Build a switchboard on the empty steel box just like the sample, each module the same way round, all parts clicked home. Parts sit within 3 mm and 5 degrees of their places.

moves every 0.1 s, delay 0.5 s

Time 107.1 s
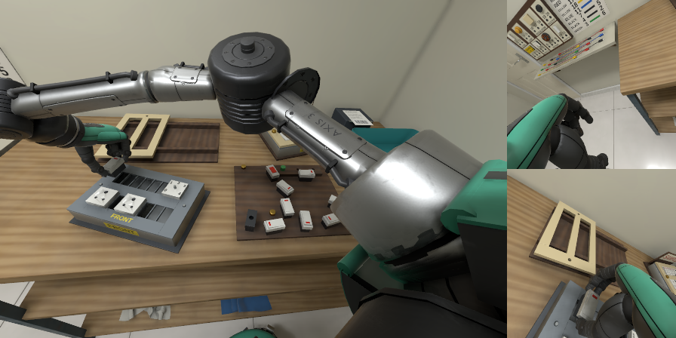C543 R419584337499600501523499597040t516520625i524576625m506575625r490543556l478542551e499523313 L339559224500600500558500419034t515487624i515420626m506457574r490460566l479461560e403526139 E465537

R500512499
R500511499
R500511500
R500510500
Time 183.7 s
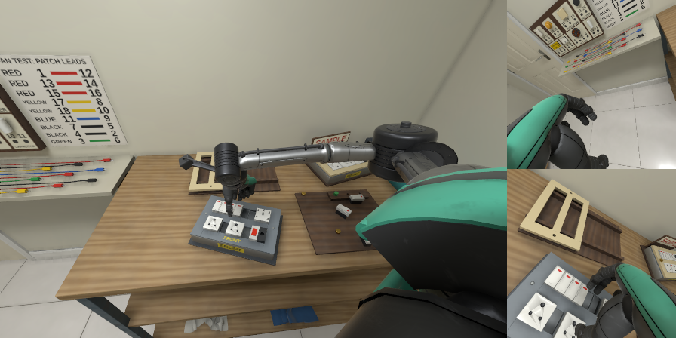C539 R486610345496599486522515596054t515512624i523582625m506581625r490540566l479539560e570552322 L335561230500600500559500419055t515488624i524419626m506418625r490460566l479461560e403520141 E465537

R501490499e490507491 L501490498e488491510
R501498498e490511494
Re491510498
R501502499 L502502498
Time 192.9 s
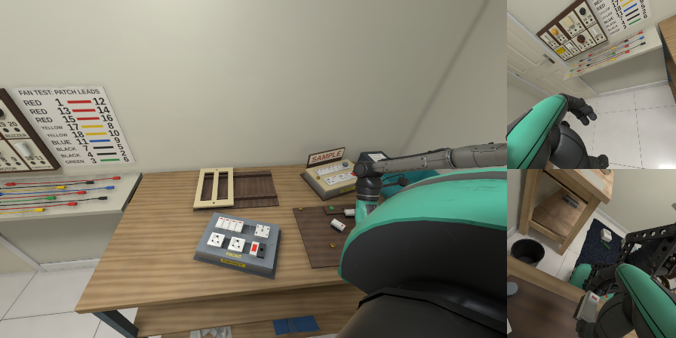C538 R584633336502600501490501400040t515517624i523573626m506573625r490541558l478540553e604531298 L333564232501600500559500419055t515488624i524419626m506418625r490460566l479461560e402521143 E465537

R481499502500520501500
R481500502500520501500
R481500502500520500500
R481500502500520500500
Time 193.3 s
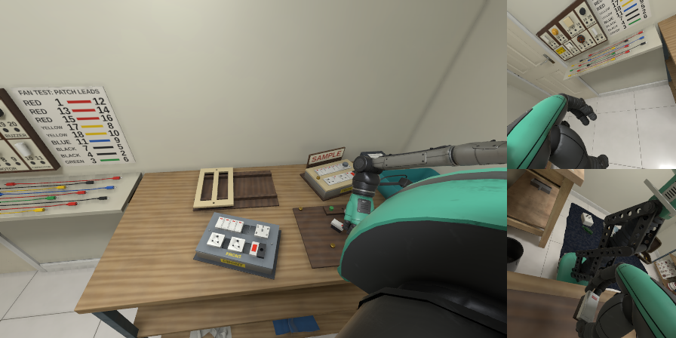C538 R576632338502600501464501407040t515517624i524573626m506573625r490542557l478541552e604532298 L333564232501600500559500419055t515488624i524419626m506418625r490460566l479461560e402521143 E465537

R481499502500520501500
R481500502500521501500
R481500502501521501500
R481500502500520500500
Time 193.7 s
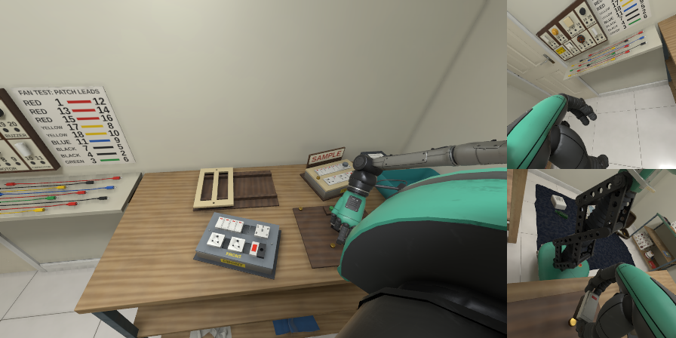C538 R569632339501600500441501419040t515517624i524573626m506573625r490542556l478542551e604531298 L333564232501600500559500419055t515488624i524419626m506418625r490460566l479461560e402521143 E465537

R481500502500520500500
R481500502501520501500e500506501
R482499502501520501500e500506501
R481499502500520501500e500506501
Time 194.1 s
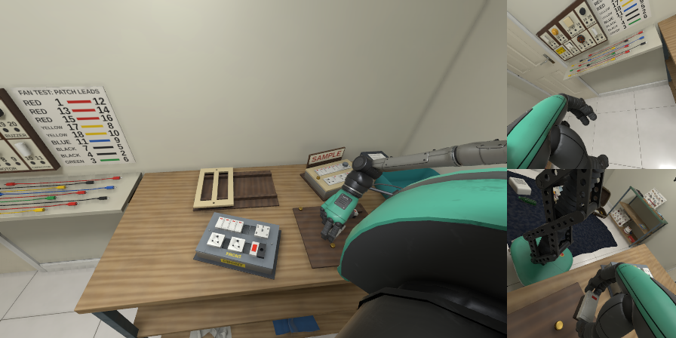C538 R561631341501600499420500440040t515517624i524573626m506573625r489542556l478542551e605530297 L333564232501600500559500419055t515488624i524419626m506418625r490460566l479461560e402521143 E465537

R481500502500520500500
R481500502500520500500
R481499502501520500500
R482500502501520501500
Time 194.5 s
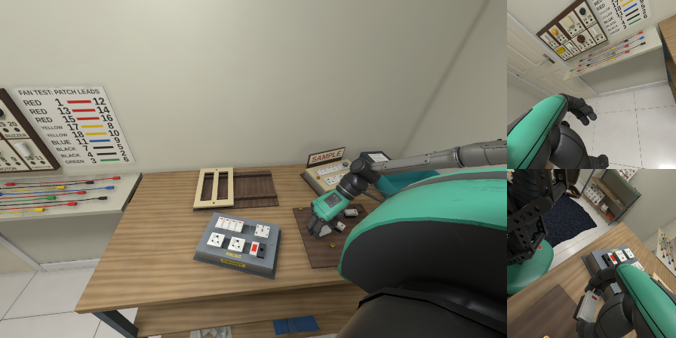C538 R552631342500600500405500468040t515517624i524573626m506573625r489542556l478542551e606528295 L333564232501600500559499419055t515488624i524419626m506418625r490460566l479461560e402521143 E465537

R482500502501520501500
R483500502500520500500
R483500502500521500500
R485500502500519500500
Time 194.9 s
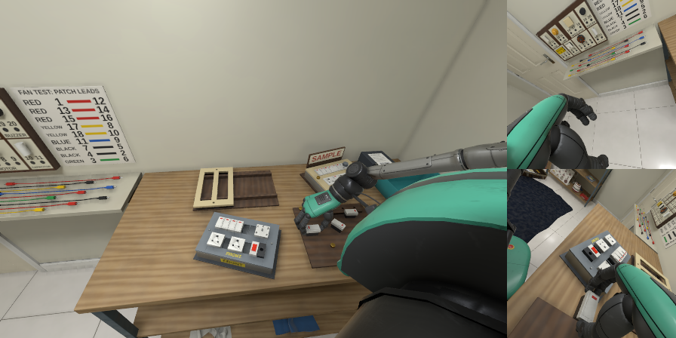C538 R544630344500600499400500493040t515517624i524573626m506573625r489542556l478542551e606527294 L333564232501600500559500419055t515488624i524419626m506418625r490460566l479461560e402521143 E465537

R487499501501515500500
R489499501500512501500
R491500500500511501500
R490501499500512500500
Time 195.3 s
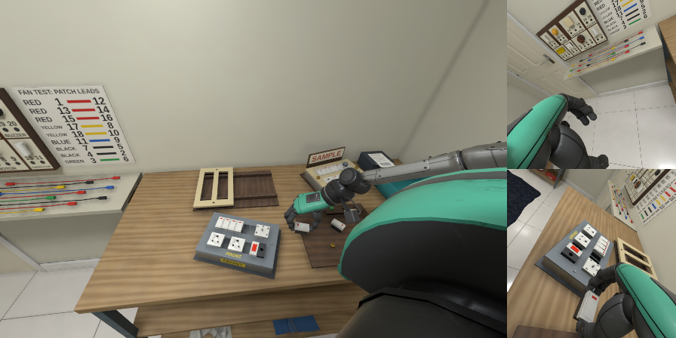C538 R535630345500600499403500526040t515517624i524573626m506573625r489542556l478542551e605525295 L333564232501600500559500419055t515488624i524419626m506418625r490460566l479461560e402521143 E465537

R490501499500513500500
R488500501501514500500
R486500501501516500500
R483500502501519500500
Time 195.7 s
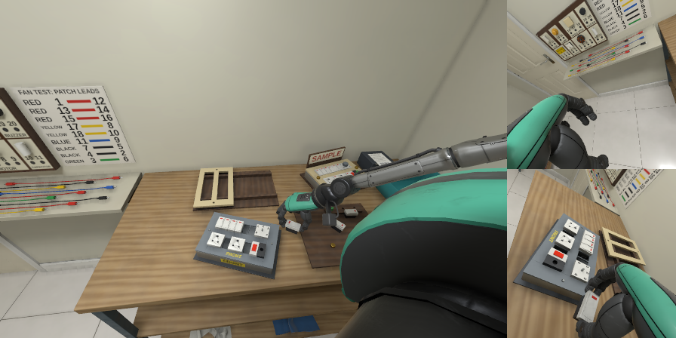C538 R529630346499600500411500545040t515517624i524573626m506573625r489542556l478542551e602523299 L333564232501600500559500419055t515488624i524419626m506418625r490460566l479461560e402521143 E465537

R481500503501521500500
R481499503501521500500
R481499503500521500500
R481500503500521500500
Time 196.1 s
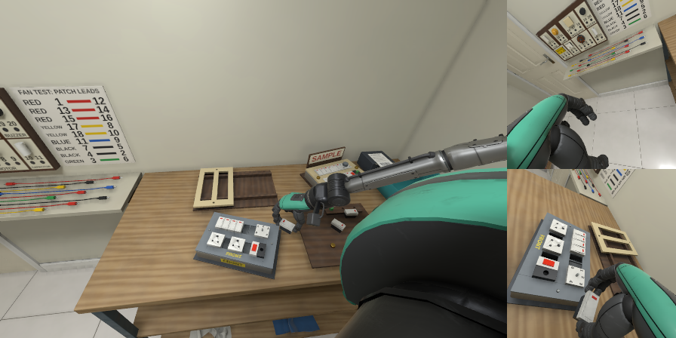C538 R525630347499600499419500558040t515517624i524573626m506573625r489542556l478542551e603526299 L333564232501600500559500419055t515488624i524419626m506418625r490460566l479461560e402521143 E465537

R481500502501520500500
R482500502501520499500
R482499503500520499500
R482500503500521500500
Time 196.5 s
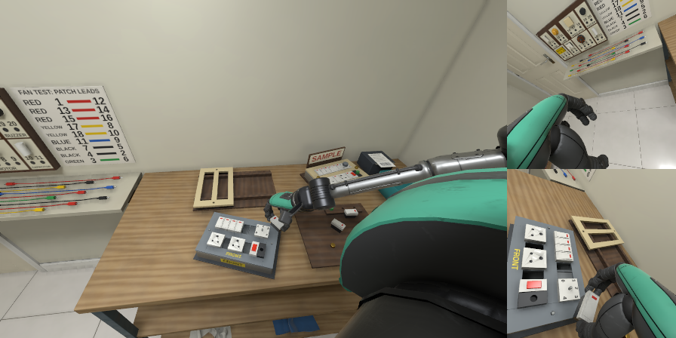C538 R517629349499600500438499579040t515517624i524573626m506573625r489542556l478542551e602534301 L333564232501600500559500419055t515488624i524419626m506418625r490460566l479461560e402521143 E465537

R482500503501520500500
R482500503501520499500
R482500503500520499500
R481501503500520500500
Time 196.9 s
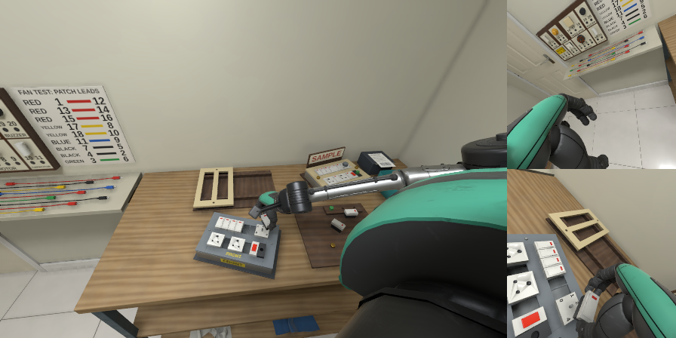C538 R509629351499600501463499593040t515517624i524573626m506573625r489542556l478542551e597546306 L333564232501600500559500419055t515488624i524419626m506418625r490460566l479461560e402521143 E465537

R483506503500518500500
R486510502501515500500
R491513501501510500500
R496514500500506500500
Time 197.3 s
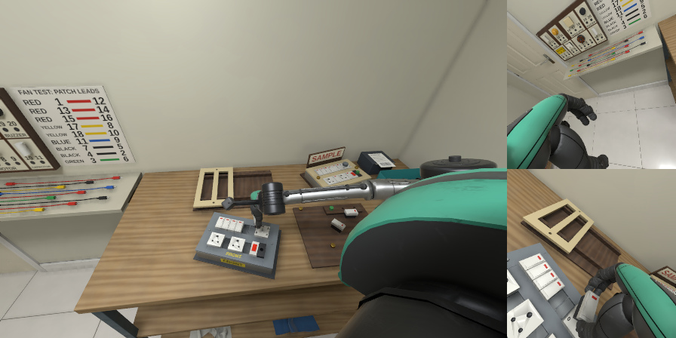C538 R501628352499600501492499600040t515517624i524573626m506573625r489542556l478542551e588560310 L333564232501600500559500419055t515488624i524419626m506418625r490460566l479461560e402521143 E465537

R500511499
hold
R502501499501500500500
hold
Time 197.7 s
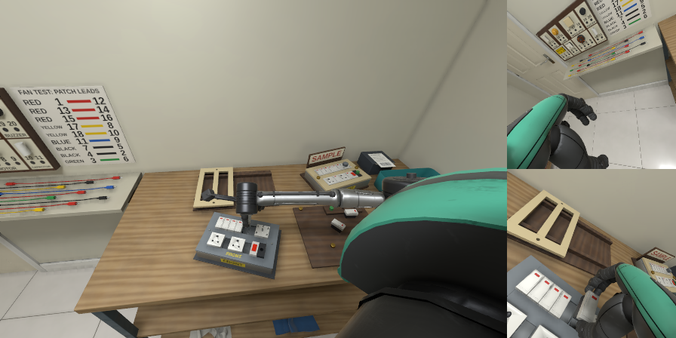C538 R493631354499600501519499598040t515517624i524573626m506573625r489542556l478542551e575573312 L333564232501600500559499419055t515488624i524419626m506418625r490460566l479461560e402521143 E465537

hold
R501509499
R502517499
R502519499
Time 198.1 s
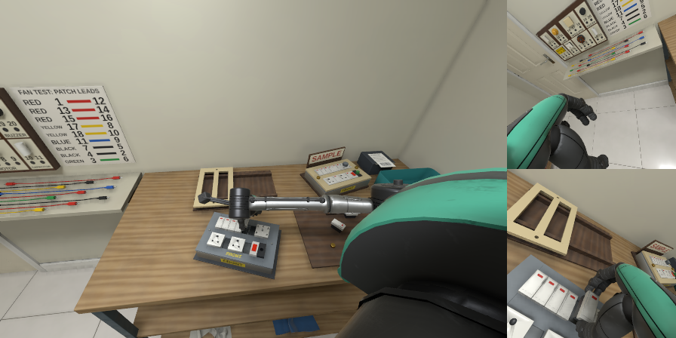C538 R492634354499600500523500597040t515517624i524573626m506573625r489542556l478542551e573574312 L333564232501600500559500419055t515488624i524419626m506418625r490460566l479461560e402521143 E465537

R501514499e489505501
R501512499
R501511499
hold
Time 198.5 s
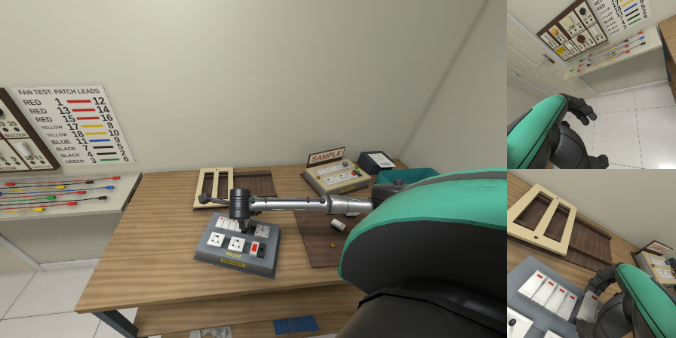C538 R492636354499600501523499597040t515517624i524573626m506573625r489542556l478542551e573575311 L333564232501600500559500419055t515488624i524419626m506418625r490460566l479461560e402521143 E465537

R501506498
hold
hold
Rt501506499i499497499m500497499
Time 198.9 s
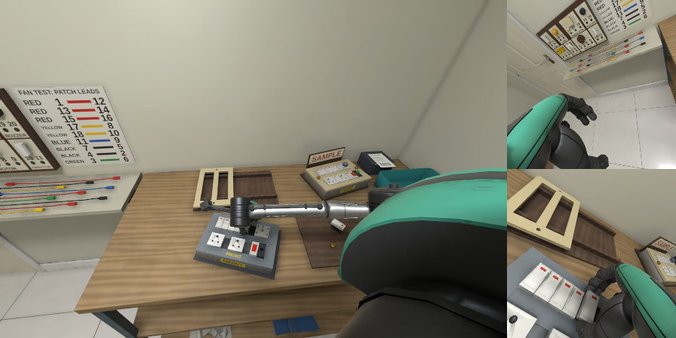C538 R493642354499600501523499597040t515517624i524573626m506573625r489542556l478542551e572576311 L333564232501600500559500419055t515488624i524419626m506418625r490460566l479461560e402521143 E465537

Rt500501500i500500501m500500501
Rt500499500i500501500m500501500
Rt500498500i500502500m500502500
Rt500498500i500503500m500503500
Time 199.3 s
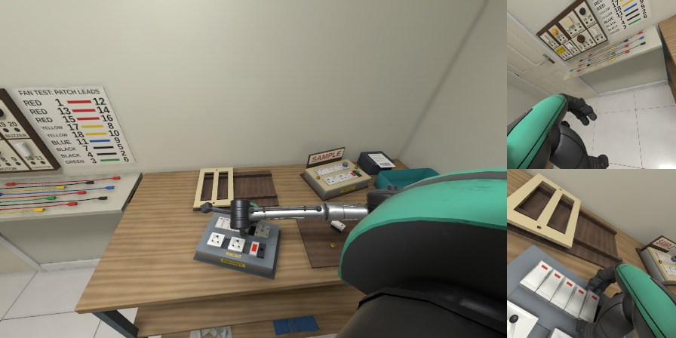C538 R493643354499600501523499597040t515517624i524573625m506573625r489542556l478542551e572577311 L333564232501600500559500419055t515488624i524419626m506418625r490460566l479461560e402521143 E465537

Rt500497500i500503500m500504500
Rt500494500i500509500m500509500r500500503l501498502
Rt500493500i500510499m500509500r500499504l500499503
Ri500509499m500508500r501497504l501498505
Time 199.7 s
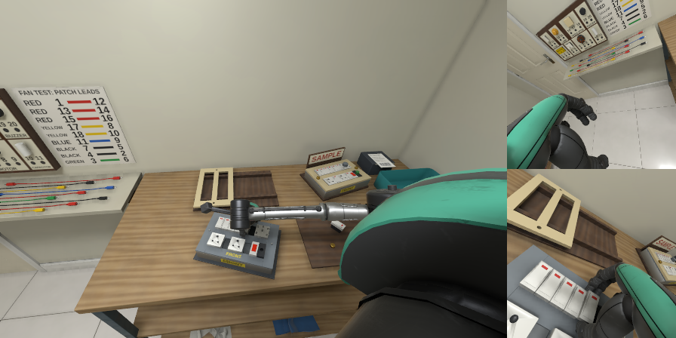C538 R492643354499600502523499597043t515515624i524574626m506574625r489542556l478542551e572577311 L333564232501600500559500419055t515488624i524419626m506418625r490460566l479461560e402521143 E465537

Rt501495501i500503500m500505501r500499505
R502492499499500500500i500499501r500500504
R502476499497500500500t500500501i500497501m500501501r500500505l501499504
R499470493494500501500t500506500i500498500m500498500
R496480481491500502500t500512499i500497500m500495499r500500499l500500501
